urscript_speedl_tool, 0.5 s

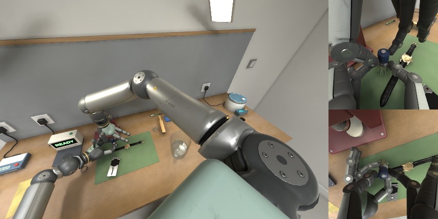R -327 602 391, 0 100 0, 100 0 10, 26, tips 0 -23 145, 23 102 129, 0 21 146, -23 99 133. L -330 635 386, 50 40 77, 82 6 -56, 20, tips 0 19 145, 23 -78 145, 0 -18 146, -23 -78 145. Base. Head -39 41. Camera 670, 0 66 75, 100 0 0

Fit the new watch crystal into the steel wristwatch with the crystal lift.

speedl(in_tool([-0.001, 0.000, -0.001, 0.01, 0.00, -0.05]), a=5) # right
rq_move(248) # right
set_thumb([0.000, 0.030, -0.010]) # right
set_index([0.000, -0.010, 0.008]) # right
set_middle([0.000, -0.044, -0.018]) # right
set_ring([0.000, -0.008, 0.008]) # right
speedl(in_tool([0.000, 0.000, 0.000, 0.00, 0.00, 0.00]), a=5) # left
rq_move(245) # left
set_thumb([0.000, 0.000, 0.000]) # left
set_index([0.000, 0.000, 0.000]) # left
set_middle([0.000, 0.000, 0.000]) # left
set_ring([0.000, 0.000, 0.000]) # left
set_base([0.000, 0.000, 0.000])
set_head([0.00, 0.00])
